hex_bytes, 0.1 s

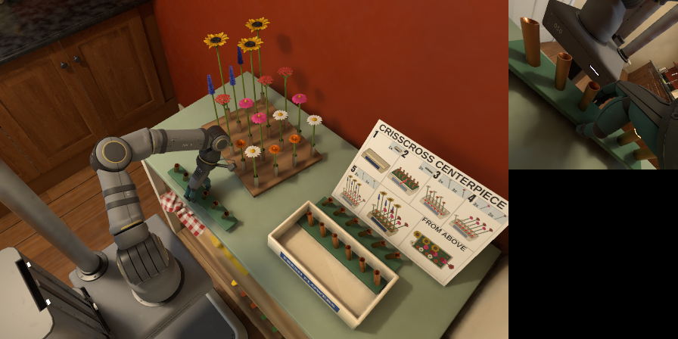R -186 989 608, 0 100 0, -73 0 -69, 46, tips 12 11 105, 18 69 105, 4 70 105. Base. Camera 1017, -1 81 58, 100 1 0

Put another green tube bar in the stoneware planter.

8098027C18008008009D2800800800800800800800800800800800800
